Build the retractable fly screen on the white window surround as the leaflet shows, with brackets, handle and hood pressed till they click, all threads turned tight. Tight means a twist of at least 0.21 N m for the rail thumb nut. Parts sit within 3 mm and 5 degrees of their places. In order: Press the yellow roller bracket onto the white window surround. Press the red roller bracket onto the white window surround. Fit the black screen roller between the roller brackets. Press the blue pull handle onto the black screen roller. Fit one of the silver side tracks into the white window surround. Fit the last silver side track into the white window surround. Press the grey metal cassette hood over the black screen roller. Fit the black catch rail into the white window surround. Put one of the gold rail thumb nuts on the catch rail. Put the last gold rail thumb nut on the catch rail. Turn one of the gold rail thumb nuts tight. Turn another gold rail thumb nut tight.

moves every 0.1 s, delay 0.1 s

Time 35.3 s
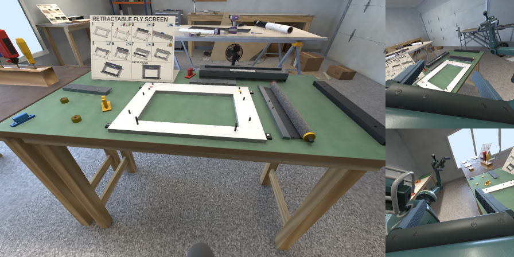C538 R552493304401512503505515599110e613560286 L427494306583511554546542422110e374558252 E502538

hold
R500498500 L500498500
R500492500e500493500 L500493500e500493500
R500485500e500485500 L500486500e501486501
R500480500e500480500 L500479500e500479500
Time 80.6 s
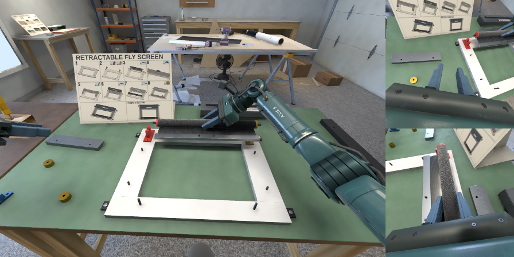C538 R515592376425565510505490599031e579571300 L411567331536565567589499454030e371537221 E502538

R479505495499500501500
R481507495498500501500
R491508497
R497506499
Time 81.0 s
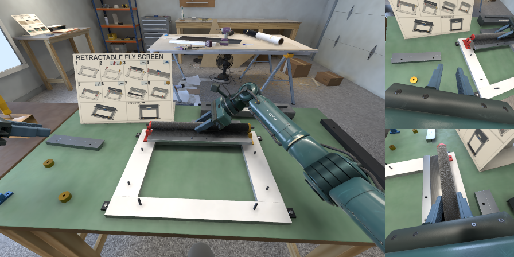C538 R508595374424565509505492600031e576573299 L411567331536565567589499454030e371537221 E502538

hold
hold
hold
R500500500
R500502500
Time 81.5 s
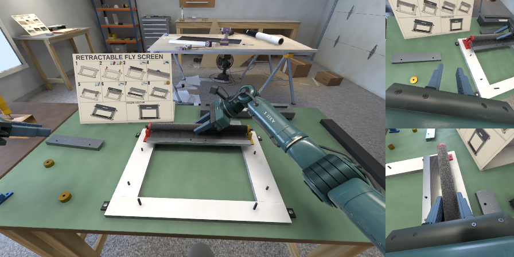C538 R508596374424564509505492600031e575573299 L411567331536565567589499454030e371537221 E502538

R500504499
R500505499
R500505500
R500505500
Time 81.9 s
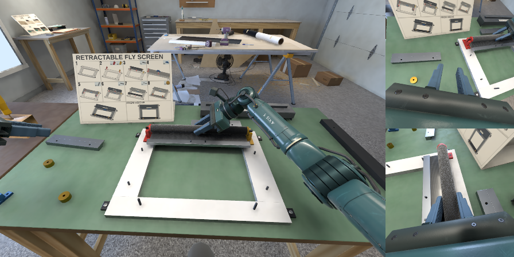C538 R508598374424564509505492600031e575574299 L411567331536565567589499454030e371537221 E502538

R500505500
R500505500
R500505500
R500505500
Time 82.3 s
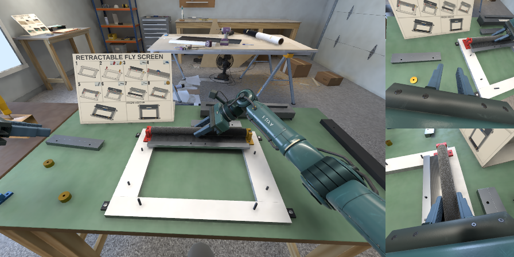C538 R507601374424565508504492600031e575574299 L411567331536565567589499454030e371537221 E502538

R500504500
R500504500
R500505500
R501506500500500500500
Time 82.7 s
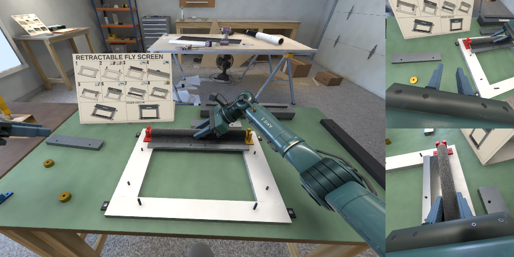C538 R507602374424564509504492600031e574575299 L411567331536565567589499454030e371537221 E502538

R501506500
R500500500
hold
hold
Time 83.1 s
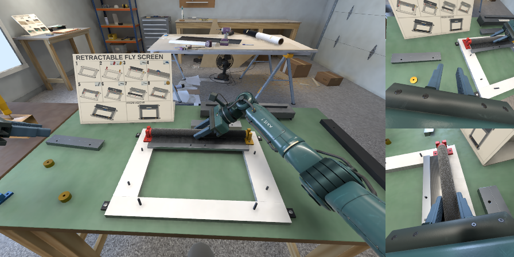C538 R507602374424564509504492600031e574575299 L411567331536565567589499454030e371537221 E502538

hold
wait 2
R501500500500500500513 L487497492500499500500
R502498499 L473495483499497501503
R506486499 L464494476498496501500
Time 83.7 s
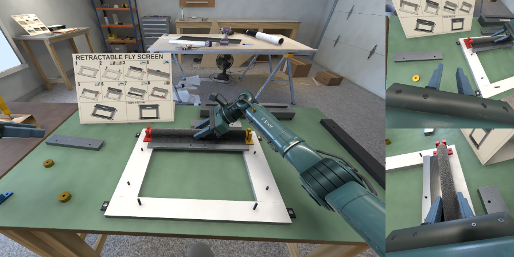C538 R508602374424564509504492600043e575575299 L405566327534566567590499456032e372536216 E502538

R510473499500501500500 L459496473498496501504
R515466497499506500500 L455500472498496501500
R519464495499511500500 L455506472498496501500
R520466494499515500500 L461519475498495501500e509504479
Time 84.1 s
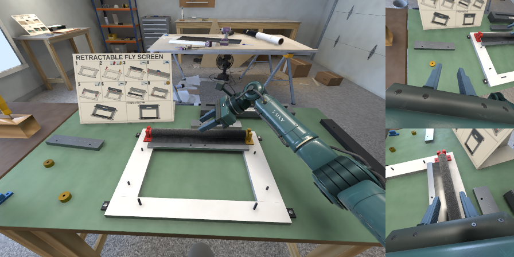C538 R514588373425565515514492599044e584573297 L386566315528568567592499462036e377535203 E502538

R520467494499517500500 L467532480498494501500e508505482
R521467494499518501500 L474543485498495501500e505502490
R521468493499518501500 L482548489497495501503e502502496
R522471493499518500500 L486549492497495501500e500503499
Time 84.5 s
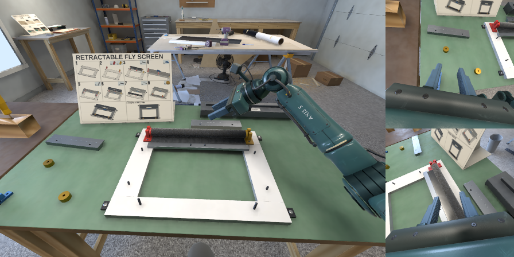C538 R524573370432564535540494591044e596572293 L374584308522571567595499469039e379537197 E502538

R524473493499518500500 L487547493498496501500e499503501
R526477491499518501500 L490536495499497501500e499502501
R529480490499518501500 L494524496499497501500e499503501
R531484489499518500500e519497486 L497512498
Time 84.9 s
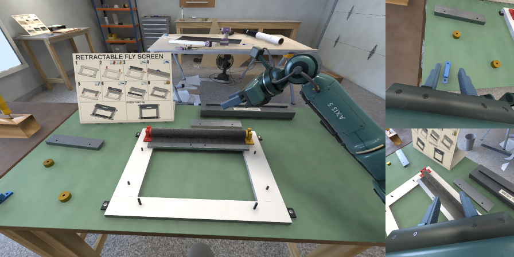C538 R536562366444564552564495576044e606569288 L370600305518572567597499474039e379539198 E502538

R531487488500518500500
R533492488499518500500 L500500500499500500500
R536494487499518501500 L500499500
R537497486499518501500
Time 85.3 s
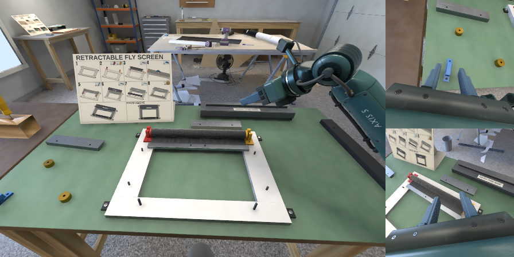C538 R551558360460564565583496555044e615568280 L370601305518573566597499475039e378539198 E502538

R538499485500518500500
R538500484500518500500
R538500484499518501500
R539501484499518501500
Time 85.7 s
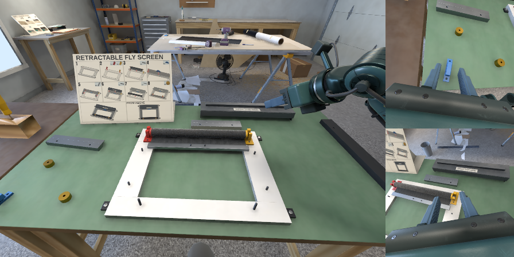C538 R568558353479564574595497530044e624566270 L370601305518573566597499475039e378539198 E502538

R539501484499518500500
R539502483499518500500
R539502483500518500500
R539503483500518500500
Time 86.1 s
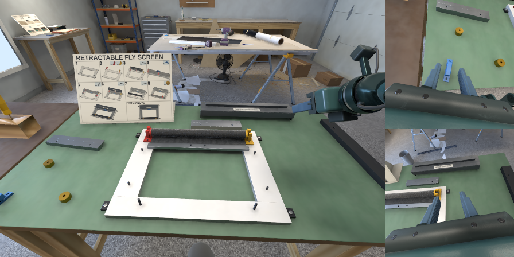C538 R583558346497564577600498505044e629564261 L370601305518573566597499475039e378539198 E502538

R539504483500518501500
R538505483500518501500
R538505483499518500500
R538506482499518500500
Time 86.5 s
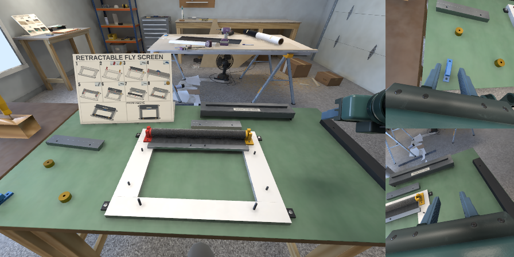C538 R600560338518564575597499477044e635558248 L370601305518573566597499475039e378539198 E502538

R535507483500517501500
R527506487500513500500
R518504491500509500500
R509502496
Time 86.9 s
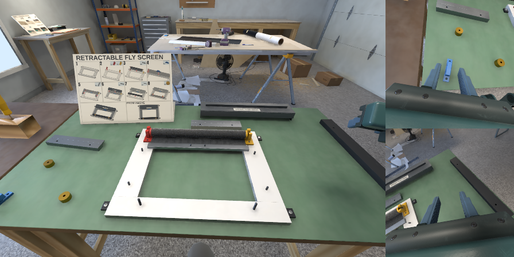C538 R615563332535564569589500455044e639547236 L370601305518573566597499475039e378539198 E502538

hold
hold
R500500500
L500501500
L501508503
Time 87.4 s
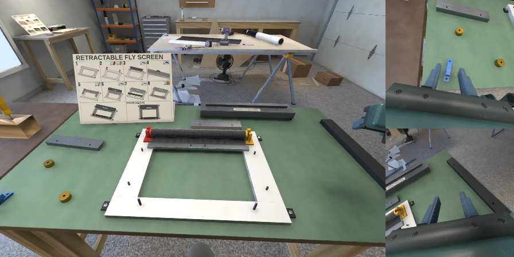C538 R615563331535564568589500455044e639546235 L370601305518573566597499475039e378539198 E502538

L503515507499501501500
L503516508
L502516507
L501514505
